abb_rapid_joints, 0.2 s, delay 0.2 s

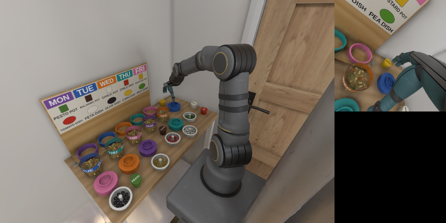R joints 44 12 15 107 0 25 -5, 485 -218 1053, -1 0 -100, 91 -42 0, 81, tips 13 -18 99, 18 97 100, 3 97 101. Torso joints 586. Base. Camera 2 372 1486, 53 -62 -58, -77 -64 -2
MoveAbsJ [43.7,11.5,15.3,106.9,-0.4,25.4,-4.8], vmax, fine, tool0;
g_MoveTo 80.6;
Set_thumb [13.2,-18.2,98.9];
Set_index [17.7,96.9,99.7];
Set_middle [3.3,97.4,100.9];
Set_torso [586.4];
Set_base [0.0,0.0,0.0];

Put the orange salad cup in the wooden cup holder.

MoveAbsJ [24.3,20.7,1.6,108.5,-19.0,14.6,23.8], vmax, fine, tool0;
Set_thumb [13.2,-18.4,98.8];
Set_index [17.6,97.4,99.1];
Set_middle [3.3,97.6,100.9];
Set_base [-0.1,-0.1,0.0];
